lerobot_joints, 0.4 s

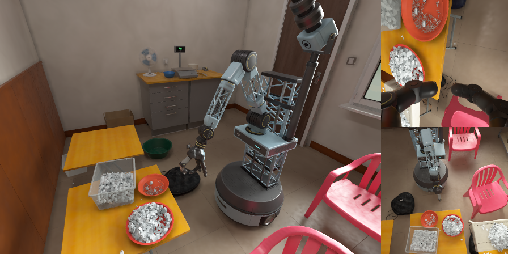R joints -9 27 1 124 -152 -1 -24, 706 114 165, 46 9 -88, -88 -8 -47, 21, tips 0 -23 158, 30 125 157, 0 21 160, -30 125 157. Torso joints 281. Camera 1100 892 923, -41 -79 -45, -89 45 3
{"j1.pos": -8.8, "j2.pos": 27.5, "j3.pos": 1.0, "j4.pos": 124.1, "j5.pos": -151.6, "j6.pos": -0.5, "j7.pos": -24.5, "grip.pos": 14, "thumb_x.pos": 0.0, "thumb_y.pos": -23.3, "thumb_z.pos": 157.8, "index_x.pos": 30.3, "index_y.pos": 124.5, "index_z.pos": 156.9, "middle_x.pos": 0.0, "middle_y.pos": 20.9, "middle_z.pos": 160.2, "ring_x.pos": -30.3, "ring_y.pos": 124.5, "ring_z.pos": 156.9, "t1.pos": 281.4}

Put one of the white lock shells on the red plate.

{"j1.pos": -22.2, "j2.pos": 37.6, "j3.pos": -21.1, "j4.pos": 107.7, "j5.pos": -144.5, "j6.pos": -22.5, "j7.pos": -25.0, "grip.pos": 14, "thumb_x.pos": 0.0, "thumb_y.pos": -23.4, "thumb_z.pos": 158.5, "index_x.pos": 30.3, "index_y.pos": 124.6, "index_z.pos": 156.9, "middle_x.pos": 0.0, "middle_y.pos": 21.1, "middle_z.pos": 160.3, "ring_x.pos": -30.3, "ring_y.pos": 124.6, "ring_z.pos": 156.9, "t1.pos": 281.5}
